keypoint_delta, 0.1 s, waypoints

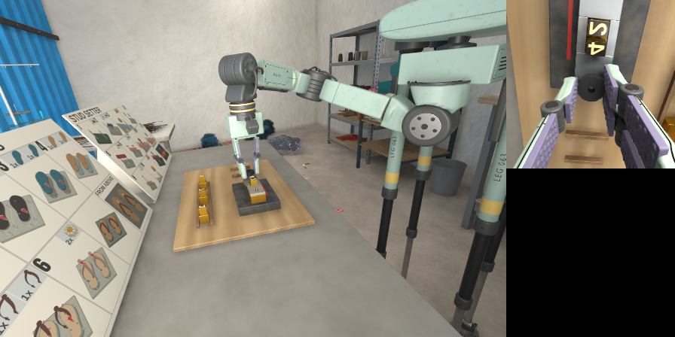R -33 245 612, 0 100 0, -96 0 -29, 25. Base. Camera 324, -3 37 93, 100 9 0

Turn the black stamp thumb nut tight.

R500500500488501463510500538 B500500500
